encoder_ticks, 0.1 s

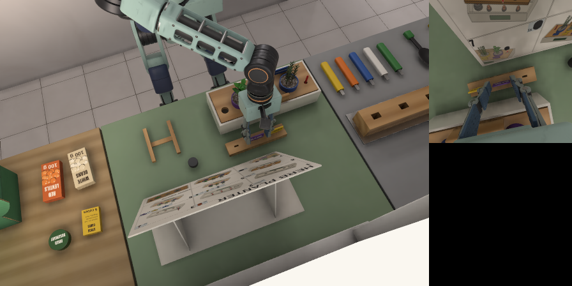R joints 33 64 70 92 110 -67 53, 597 81 49, 13 -1 -99, 0 -100 1, 53. Torso joints 354. Base. Camera 950 -140 891, -40 10 -91, 35 94 -5
2425,2775,2843,3100,3301,1287,2646,53,354,0,0,2048

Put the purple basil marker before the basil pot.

2424,2777,2840,3101,3299,1288,2647,53,354,0,0,2048
